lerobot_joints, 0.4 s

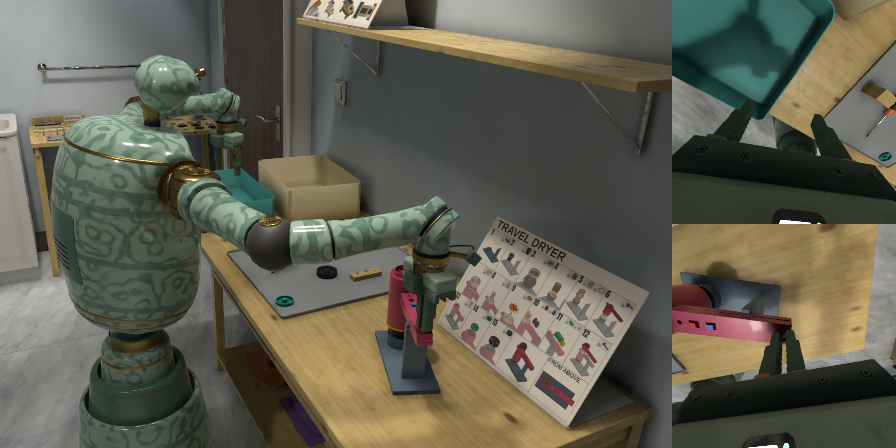R joints 96 96 -79 74 129 -118 29, 337 -690 180, 0 0 -100, -19 -98 0, 8. L joints 107 64 -86 116 139 -121 105, 439 301 210, 0 0 -100, 19 -98 0, 80. Torso joints 273. Base. Camera -426 -1387 792, 57 73 -38, 80 -60 3
{"right_j1.pos": 95.7, "right_j2.pos": 95.7, "right_j3.pos": -79.1, "right_j4.pos": 73.7, "right_j5.pos": 128.5, "right_j6.pos": -118.4, "right_j7.pos": 28.9, "right_grip.pos": 7, "left_j1.pos": 107.3, "left_j2.pos": 64.3, "left_j3.pos": -85.7, "left_j4.pos": 116.4, "left_j5.pos": 139.3, "left_j6.pos": -121.4, "left_j7.pos": 105.2, "left_grip.pos": 73, "t1.pos": 273.3, "forward.pos": 0.0, "left.pos": 0.0, "turn_left.pos": 0.0}

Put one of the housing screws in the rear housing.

{"right_j1.pos": 95.2, "right_j2.pos": 95.8, "right_j3.pos": -79.8, "right_j4.pos": 73.8, "right_j5.pos": 128.0, "right_j6.pos": -116.7, "right_j7.pos": 28.0, "right_grip.pos": 5, "left_j1.pos": 107.3, "left_j2.pos": 64.4, "left_j3.pos": -85.7, "left_j4.pos": 116.4, "left_j5.pos": 139.3, "left_j6.pos": -121.4, "left_j7.pos": 105.2, "left_grip.pos": 73, "t1.pos": 273.3, "forward.pos": -0.1, "left.pos": 0.0, "turn_left.pos": 0.0}
